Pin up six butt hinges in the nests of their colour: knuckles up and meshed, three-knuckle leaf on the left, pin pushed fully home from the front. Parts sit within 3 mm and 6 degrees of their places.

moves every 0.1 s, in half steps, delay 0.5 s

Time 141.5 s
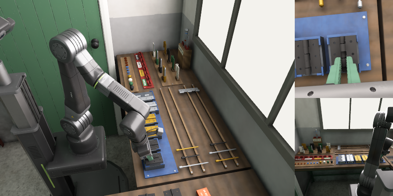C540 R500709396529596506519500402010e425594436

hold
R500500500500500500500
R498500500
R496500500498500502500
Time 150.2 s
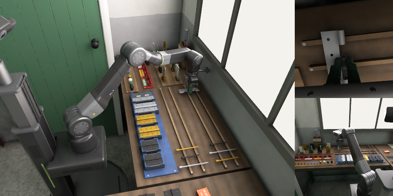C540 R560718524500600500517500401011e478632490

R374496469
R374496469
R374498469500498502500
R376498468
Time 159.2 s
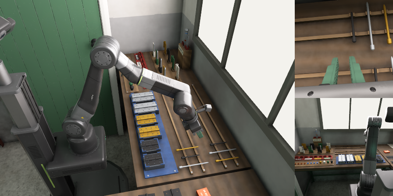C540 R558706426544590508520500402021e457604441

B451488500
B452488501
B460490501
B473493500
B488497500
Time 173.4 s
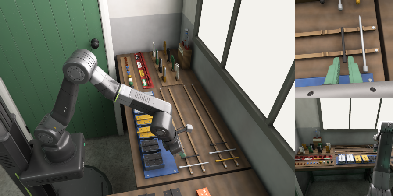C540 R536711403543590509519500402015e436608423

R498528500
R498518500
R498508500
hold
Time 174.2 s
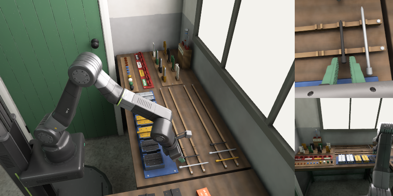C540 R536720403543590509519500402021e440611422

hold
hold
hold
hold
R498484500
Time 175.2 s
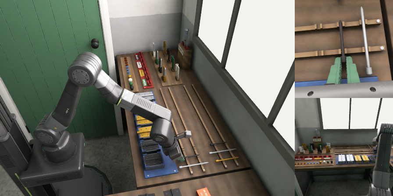C540 R536720402544589509519500402009e440611422

R381490478
R377498478
R377500478
R375500478
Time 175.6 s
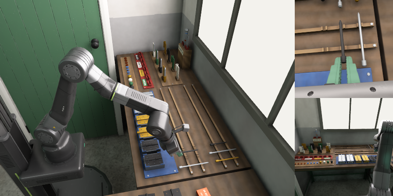C540 R533710402544589509519500402009e433606423

R375500478
R381502478
R402516482
R426530487
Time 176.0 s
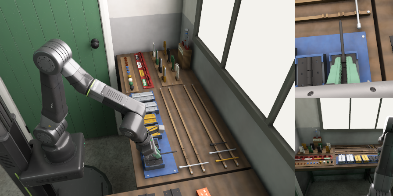C540 R508706397545589509519500402009e414598423

R461534492
R486528497
R498516500
hold
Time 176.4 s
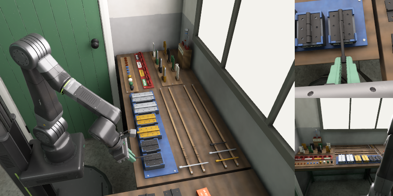C540 R479707392545589509519500402009e396593425

hold
hold
R500500500
hold
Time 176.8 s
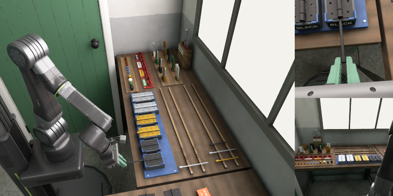C540 R471713390544589509519500402009e394593424

R504500502500502502500
R508498503
R510498503
R510498503
R510500503
R510500503
R510498503
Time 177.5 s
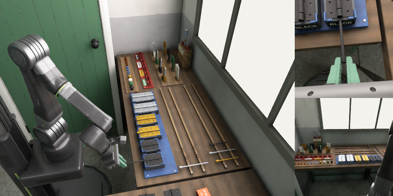C540 R471714390544589509519500402009e395593424

hold
hold
hold
hold
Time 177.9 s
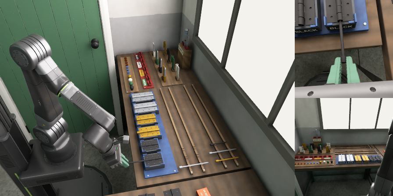C540 R474714391543590509518501402009e396593423

hold
R500500500
hold
hold
R512500503
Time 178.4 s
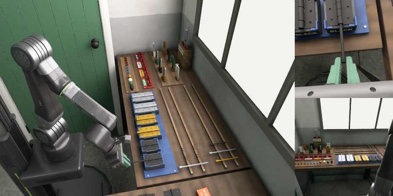C540 R475714391543590509518501402009e397593423

R525500506
R539500510
R547498511
R543498510
R535498507
R529498505
R525500506
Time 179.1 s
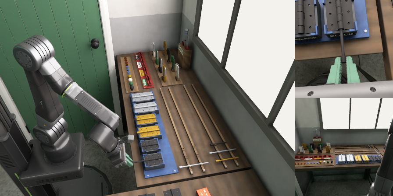C540 R479714392543590509518501402009e399594423

R519500504
R517500504
hold
R508504503
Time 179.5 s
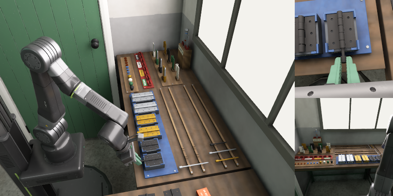C540 R487714393543590509518500402009e405595422

hold
hold
R500500502500500500500
hold
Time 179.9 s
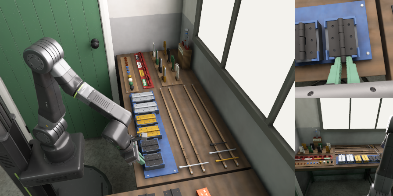C540 R491714394543590509518501402009e408596422

hold
hold
R500500502
hold
hold
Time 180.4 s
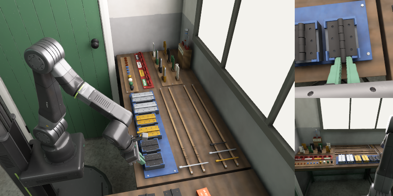C540 R491714394542590508518501402009e408596422

hold
R500500502500500500510
R500500502500500500506
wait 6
R500496500
R500486500500500498500
R508472499
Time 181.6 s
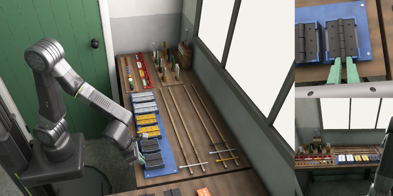C540 R491714394542590508518501402011e408596422

R528458497498500502500
R552456495497500510500
R582482492498500518500
R603498490496500522500
R611504489494498525500
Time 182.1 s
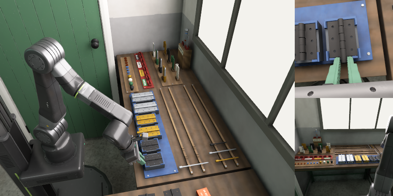C540 R492713394542590509518501402013e408596422

R607502489494498523500
R592506491496500519500
R570512493497500512500
R538518496499500506500
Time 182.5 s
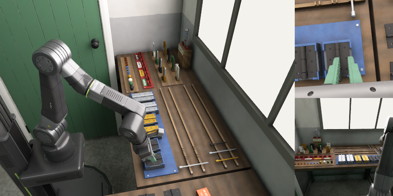C540 R506706392533594507518501402015e414598422

R512520499498500502500
R500510500
hold
hold
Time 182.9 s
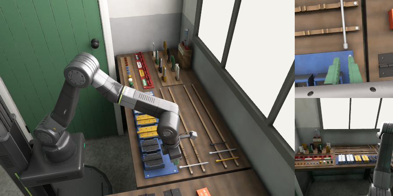C540 R528708390516599504519500402015e438610419

hold
R500500502500500500506
R498508502
R498518502
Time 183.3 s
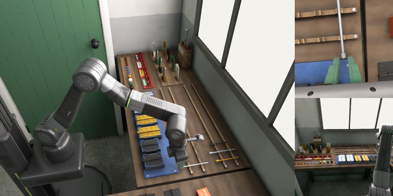C540 R532712390514599503519500402015e445614419

R498528502
R498532502
R498526502500500498500
R496516500
R496506500
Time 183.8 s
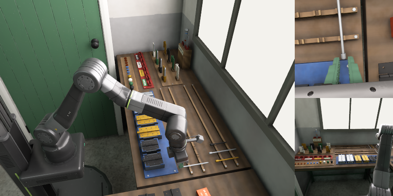C540 R532713390514599503519500402017e445615419

hold
hold
R498500502500500500479
hold
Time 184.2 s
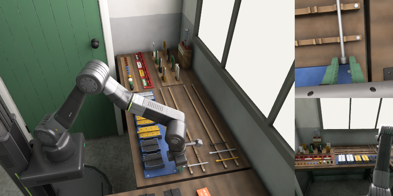C540 R532719390515599503519500402021e447616418

hold
hold
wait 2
R498492500
R498478500
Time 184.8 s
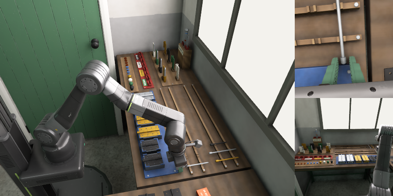C540 R532720390515599503519500402021e448617418

R493456507
R484436518
R464440542
R439468570
R423490590
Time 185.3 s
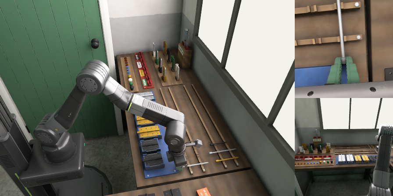C540 R532720390515599503519500402009e447617418

R417496595
R415498595
R415500597
R417500597
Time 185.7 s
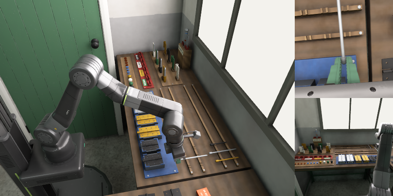C540 R528709394515599503519500402009e440611421

R417498595
R417498593
R415500595
R417500595
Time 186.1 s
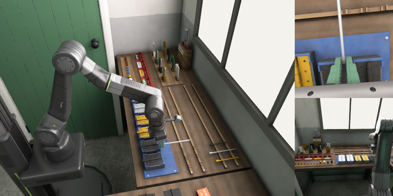C540 R510707415515599502519499402009e424601430

R417498595
R417500595
R419500595
R424500588
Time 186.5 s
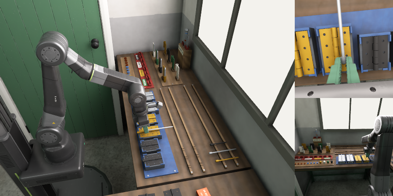C540 R494708433515599502519499402009e408596436

R435498575
R449500557
R468500539
R484498522
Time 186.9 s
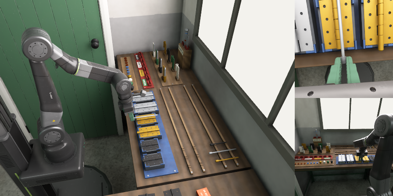C540 R476708454515599502519499402009e394593438

R495498509
hold
hold
hold
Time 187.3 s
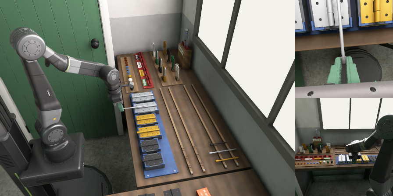C540 R459708473515599502519499402009e387592437

hold
hold
R502500498
hold
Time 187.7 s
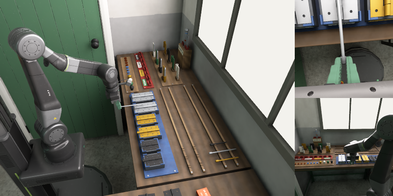C540 R457708476515599503519500402009e387592437

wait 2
R488498497
R471500495
R453500491
R439500488
R442510488
R459522490
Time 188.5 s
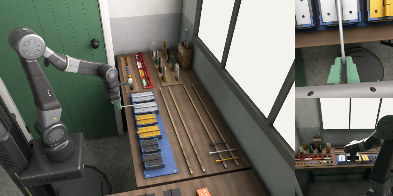C540 R457708476515599503519500402009e387592437

R481526496
R496522500
R502514500
hold
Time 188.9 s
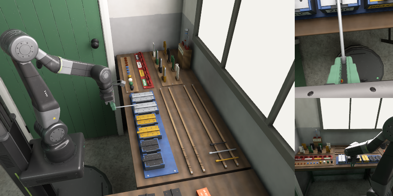C540 R448708474515599503519500402009e381592431

hold
hold
R502498502
R508498503
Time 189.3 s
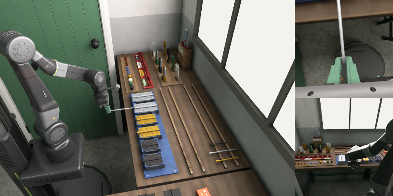C540 R442713473515599503519500402009e380592431

R512500503
R512500501
R510500501
R510500503
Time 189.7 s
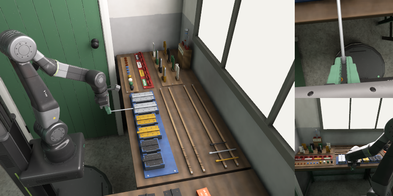C540 R442714473515599503519500402009e381592431

R508500501
R504498500
hold
hold
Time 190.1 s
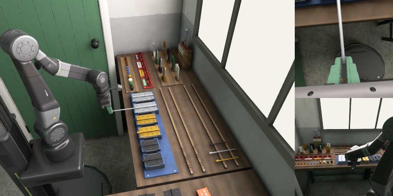C540 R445714474515599503519500402009e382592433

R500500500
R508500501
R522500504
R539500508
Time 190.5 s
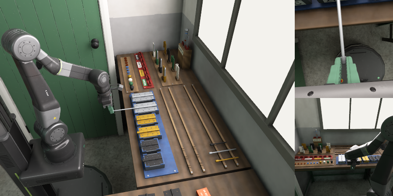C540 R446713474515599503519500402009e383592434

R553498509
R561498510
R562498512
R560498512500500498500
R555498511
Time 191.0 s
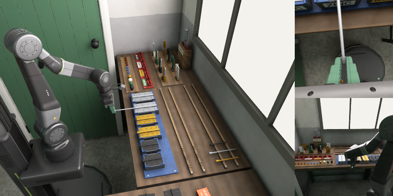C540 R449714475515599503519500402009e384592436

R549498509
R539498506
R529498505
R521500504
